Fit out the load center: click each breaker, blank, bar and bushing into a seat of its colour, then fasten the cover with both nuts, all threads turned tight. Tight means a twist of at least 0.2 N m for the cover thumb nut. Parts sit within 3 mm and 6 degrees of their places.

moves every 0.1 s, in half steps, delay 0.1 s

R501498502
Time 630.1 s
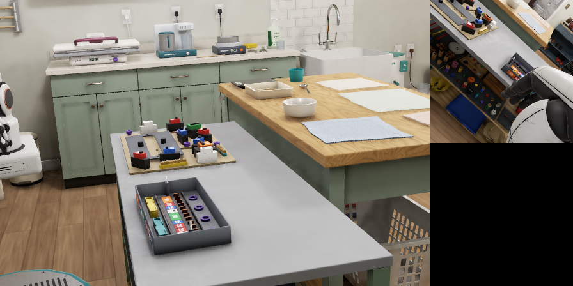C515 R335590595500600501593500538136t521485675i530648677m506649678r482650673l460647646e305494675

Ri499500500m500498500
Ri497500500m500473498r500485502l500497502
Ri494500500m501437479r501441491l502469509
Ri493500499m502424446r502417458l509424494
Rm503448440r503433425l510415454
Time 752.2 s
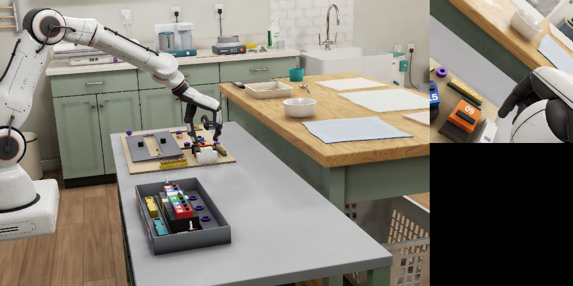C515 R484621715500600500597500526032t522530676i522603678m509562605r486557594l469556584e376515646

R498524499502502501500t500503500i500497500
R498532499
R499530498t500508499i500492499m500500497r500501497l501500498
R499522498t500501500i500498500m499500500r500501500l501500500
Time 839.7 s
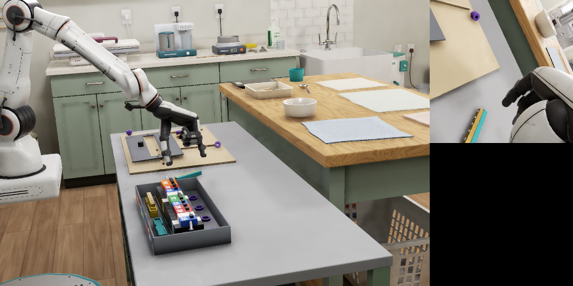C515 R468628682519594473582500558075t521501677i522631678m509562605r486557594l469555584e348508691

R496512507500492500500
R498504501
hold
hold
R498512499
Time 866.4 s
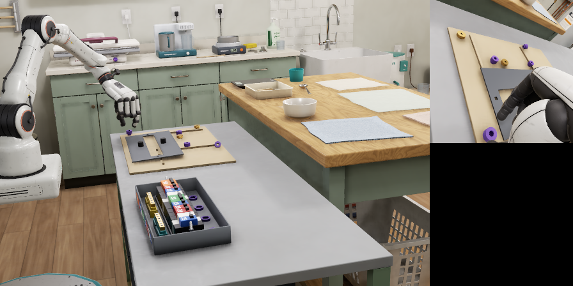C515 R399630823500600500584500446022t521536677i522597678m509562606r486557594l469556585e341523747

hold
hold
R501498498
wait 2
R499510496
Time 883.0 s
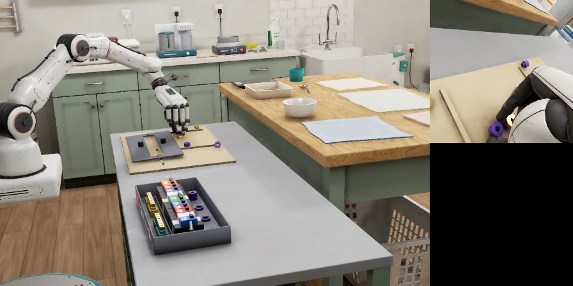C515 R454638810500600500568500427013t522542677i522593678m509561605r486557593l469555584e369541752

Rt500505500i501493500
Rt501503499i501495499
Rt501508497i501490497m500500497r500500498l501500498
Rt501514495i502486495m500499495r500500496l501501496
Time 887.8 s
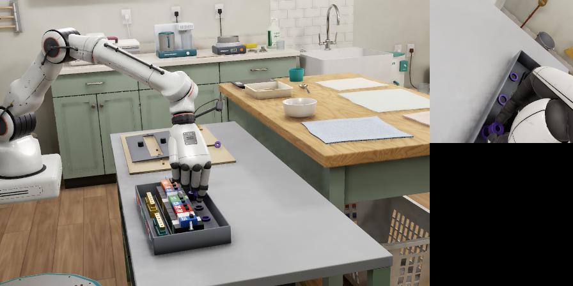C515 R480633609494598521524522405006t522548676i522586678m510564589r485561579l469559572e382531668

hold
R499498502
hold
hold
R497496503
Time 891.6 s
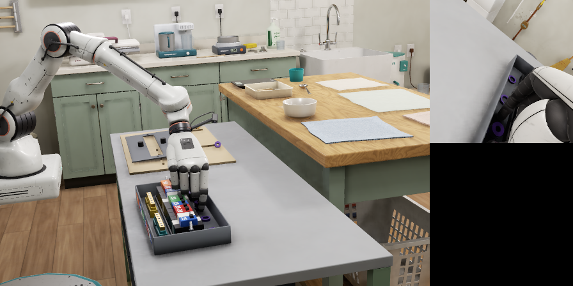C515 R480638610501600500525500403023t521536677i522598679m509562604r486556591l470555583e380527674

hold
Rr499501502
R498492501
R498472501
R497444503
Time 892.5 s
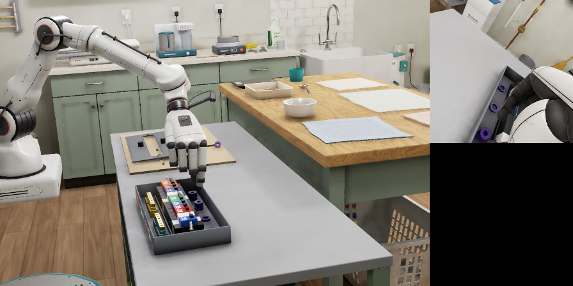C515 R479621614502600500524499403023t521536677i522598679m509561605r486557594l469555584e375522677

R488494629
R487504633501502502500
R487508633
R487508631
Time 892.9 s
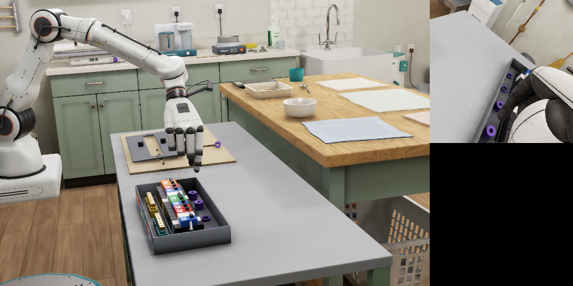C515 R476619641501600499524499403023t521536677i522598679m509561605r486557594l469555584e369517687

R486510635
R486510635
R487510633
R487510633
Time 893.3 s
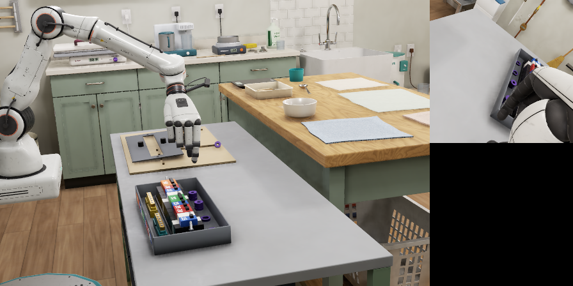C515 R474621669501600499523499403023t521536677i522598679m509561605r486557594l469555584e367515696

R486508629
R487508633501502502500
R487508633
R487510633
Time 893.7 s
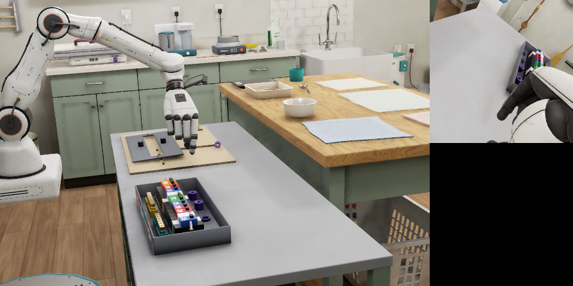C515 R471623697501600498522498403023t521536677i522598679m509561605r486557594l469555584e367516705

R485510631
R485510631504500501500
R485510631
R486510629
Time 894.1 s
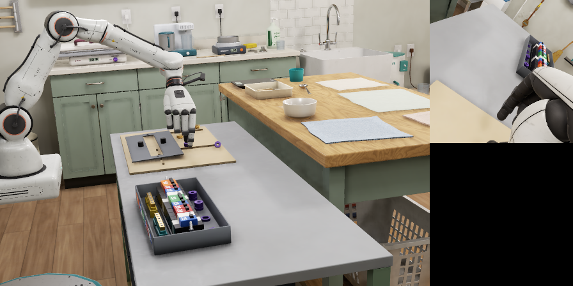C515 R468625725501600498522498402023t521536677i522598679m509561605r486557594l469555584e370519715

R487510625
R487510615
R490510599
R491512580
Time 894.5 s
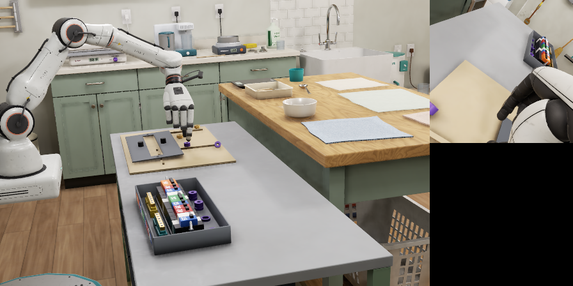C515 R465627751501600498522498402023t521536677i522598679m509561605r486557594l469555584e373526727

R493516556
R497520534
R500514516
R499504504502500501500
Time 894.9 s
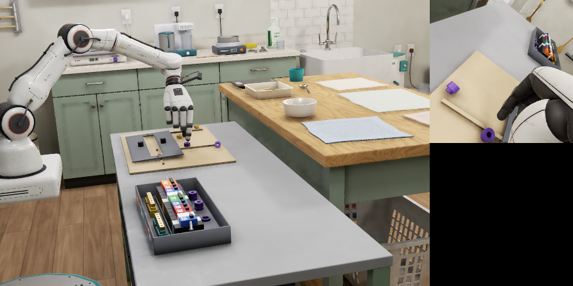C515 R464631762500600499522499402023t521536677i522598679m509561605r486557594l469555584e375531734

hold
hold
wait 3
R497498495
hold
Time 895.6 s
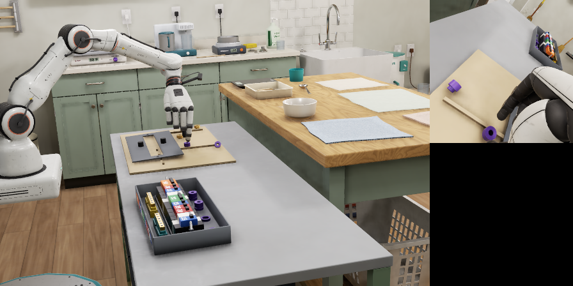C515 R464631763500600499522499402023t521536677i522598679m509561605r486557594l469555584e376532734

hold
hold
R501508498
R501518498
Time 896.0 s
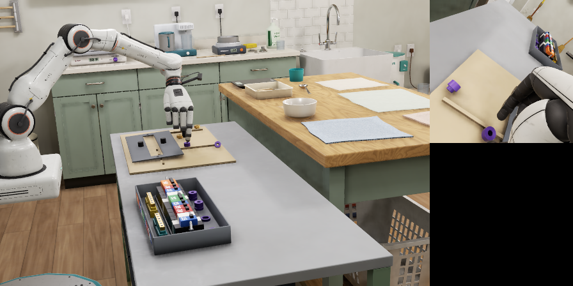C515 R464631762500600499522499402023t521536677i522598679m509561605r486557594l469555584e375532734

R501524498
R499524498
R499520498
R499514498
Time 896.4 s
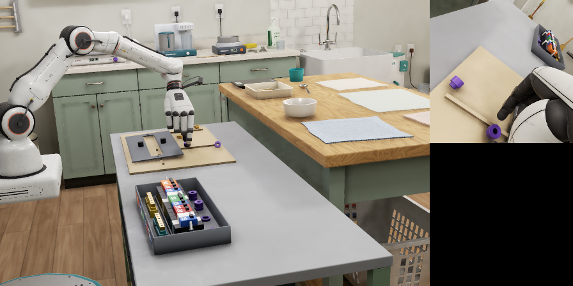C515 R465636762500600499522499402023t521536677i522598679m509561605r486557594l469555584e377533735

R499506498
hold
hold
Rt500503500i500495500
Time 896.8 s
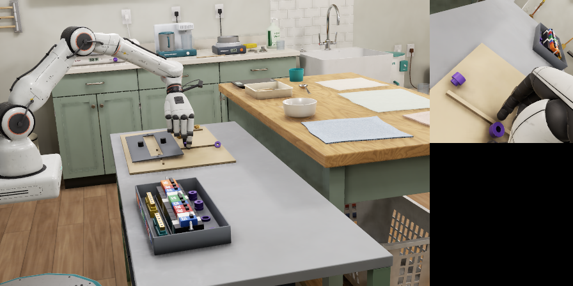C515 R465638762500600499522499402023t521536677i522598679m509561605r486557594l469555584e377534735

Rt500505500i500493500
Rt500505500i500493500
Rt500505500i500493500
Rt500505500i500493500
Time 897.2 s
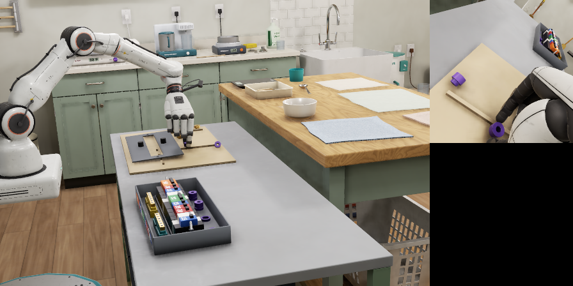C515 R465638762500600499522499402014t521541677i522591679m509562605r486557594l469555584e377534735

Rt500504500i500498499
Rt500505500
Rt500501500i501495499
Rt500505498i501489498m500500498r500500498l501500499
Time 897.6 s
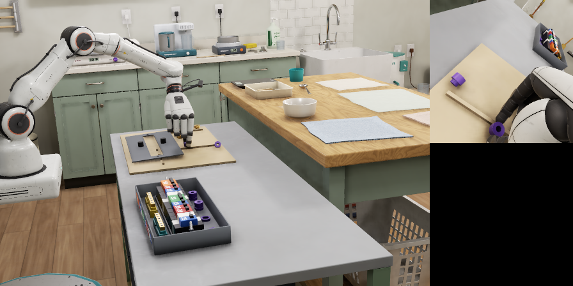C515 R465638762500600499522499402009t522545677i522589678m509562606r486557594l469555584e377534735

Rt500510496i502483496m500499495r500500496l501501496
Rt501515496i503482495r500500496
R498500499502500501500t501515496i502485495m500500495r500500496l501501496
Rm500500495r500500496l501501497
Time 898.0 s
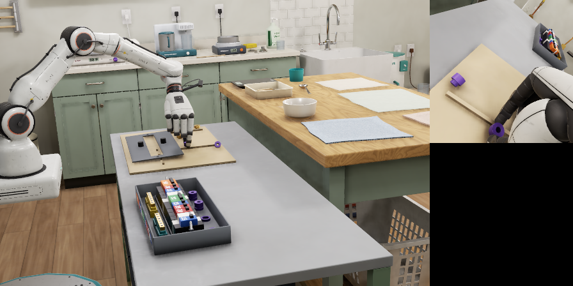C515 R465638762500600499522499402007t522545676i522585678m509561601r486557590l470556580e377534735

Rr500501496l501501497
Rm500500496r500501496l500501497
R499496498m500500496r500501496l500501497
R500476492
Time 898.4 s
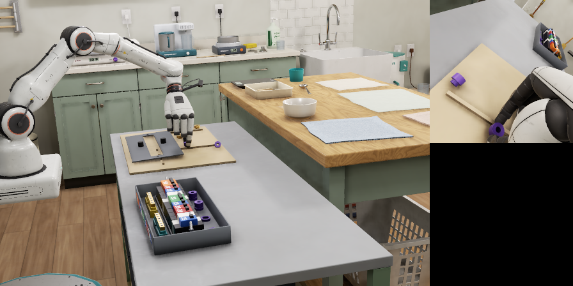C515 R465637762500600500522500402007t522545676i522585678m509562596r486558585l470558576e377534735

R501454480m500500496r500501496l500501497
R504448447
R509458415498500499500m500501497r500502498l500501498
R514472388496500499500
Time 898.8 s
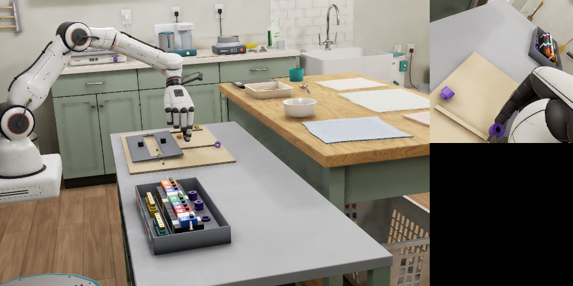C515 R465629755500600500522500402007t522545676i522585678m510562591r486558581l469559573e375530731

R515484378m500502498r499502499
R515490369496500499500
R514490371494500498500
R514490373494502498500
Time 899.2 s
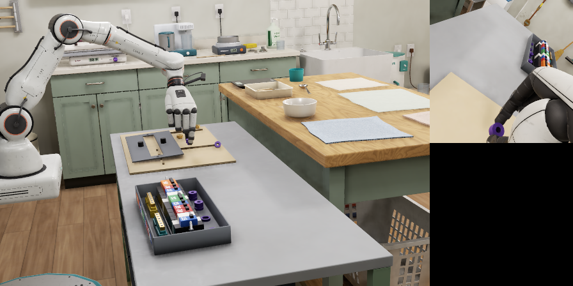C515 R469626728501600498523498403008t522545676i522585678m510564589r486560580l469560572e372522720

R514490371494502498500
R514488371492500498500
R515488369
R514490371494500498500
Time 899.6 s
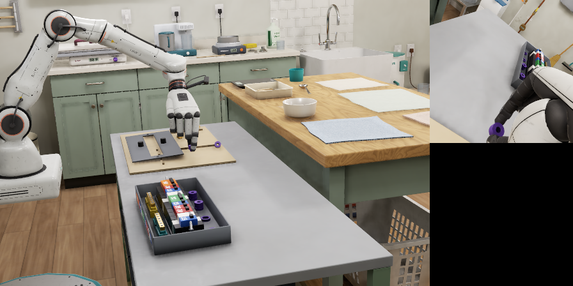C515 R473624700501600495523495403008t522545676i522585678m510564589r486560580l469560572e370518709

R514490371492500498500
R514490373492500498500
R515490369492500498500
R514490371493500496500
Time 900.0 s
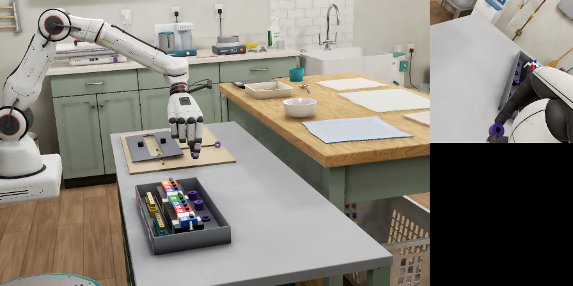C515 R476622673501600492523492403008t522545676i522585678m510564589r486560580l469560572e370517701

R514492371493500496500
R514492371492500498500
R515492369492500498500
R515490369493500496500
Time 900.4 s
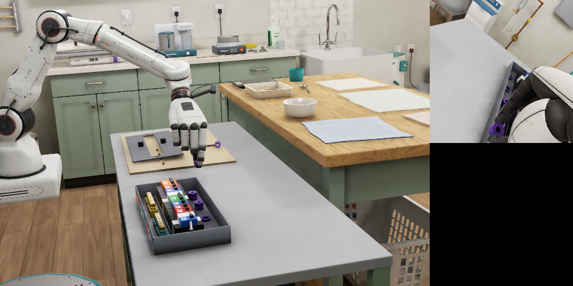C515 R480621645502599488523488403008t522545676i522585678m510564589r486560580l469560572e372518692

R514490371493500496500
R514490371
R514492373492500498500
R515492369
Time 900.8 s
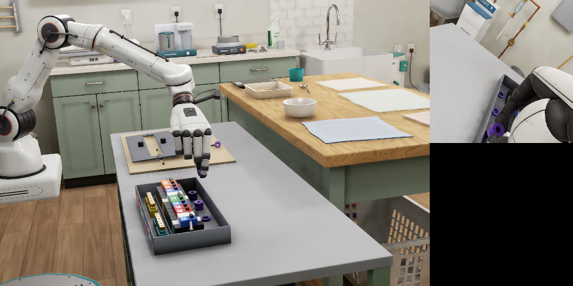C515 R483619617503599486523485404008t522545676i522585678m510564589r486560580l469560572e376522683

R516492372493500496500
R514490371
R515494376495500496500
R513510383493500496500
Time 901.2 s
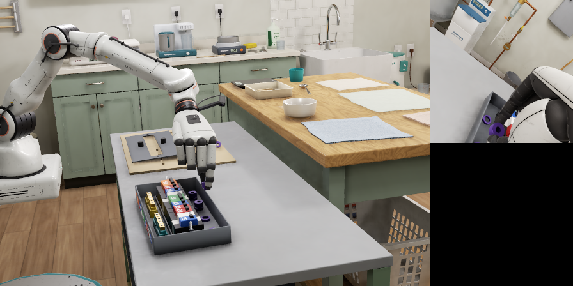C515 R487618589503598483523483404008t522545676i522585678m510564589r486560580l469560572e381529672

R511532408
R507552444
R504564476t502516496i502486496r500501499
R501558496
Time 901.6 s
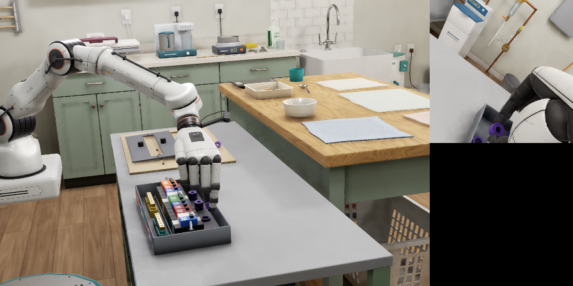C515 R489626572504598482523481405008t522545676i522585678m510564589r486560580l469560572e386539661

R499542502
R499522504
Rt500514496i503484495
hold
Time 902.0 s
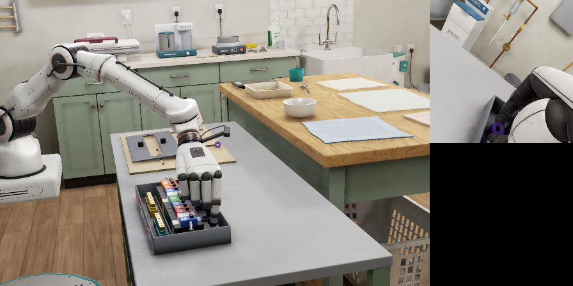C515 R489634571505598481523480405007t523547676i522586679m510564589r486561579l469560572e388542660

hold
hold
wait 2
R497496503
hold
